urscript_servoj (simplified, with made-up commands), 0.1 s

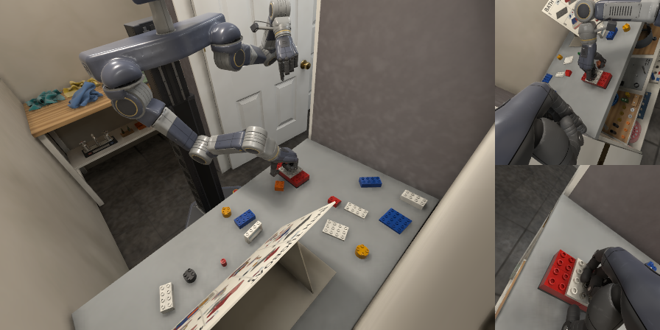R joints -46 38 32 82 12 -97 -58, 463 77 25, 1 -1 -100, 20 98 -1, 20, tips 16 21 106, 18 69 102, 6 43 74, -10 41 66, -22 39 59. L joints 99 77 -42 123 115 -100 -10, 279 301 261, 1 0 -100, -77 64 -1, 0, tips 21 -44 80, 17 -48 125, 6 -43 75, -10 -41 66, -23 -38 59. Torso joints 567. Base. Camera 876 -396 651, -59 44 -67, 69 72 -13
right: servoj([-0.7999, 0.6710, 0.5552, 1.4307, 0.2138, -1.6932, -1.0204])
right: rq_move(202)
right: set_thumb([0.016, 0.021, 0.106])
right: set_index([0.018, 0.069, 0.102])
right: set_middle([0.006, 0.043, 0.074])
right: set_ring([-0.010, 0.041, 0.066])
right: set_little([-0.022, 0.039, 0.059])
left: servoj([1.7250, 1.3357, -0.7380, 2.1538, 2.0130, -1.7494, -0.1714])
left: rq_move(255)
left: set_thumb([0.021, -0.044, 0.080])
left: set_index([0.017, -0.048, 0.125])
left: set_middle([0.006, -0.043, 0.075])
left: set_ring([-0.010, -0.041, 0.066])
left: set_little([-0.023, -0.038, 0.059])
set_torso([0.567])
set_base([0.000, 0.000, 0.0000])

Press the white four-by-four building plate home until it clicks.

right: servoj([-0.7972, 0.6575, 0.5505, 1.3886, 0.1867, -1.6804, -1.0229])
right: rq_move(191)
right: set_index([0.015, 0.078, 0.112])
right: set_little([-0.021, 0.039, 0.060])
left: servoj([1.7184, 1.3415, -0.7400, 2.1448, 2.0112, -1.7487, -0.1713])
left: set_thumb([0.022, -0.045, 0.081])
left: set_ring([-0.010, -0.040, 0.066])
set_torso([0.565])
set_base([0.000, 0.000, -0.0002])
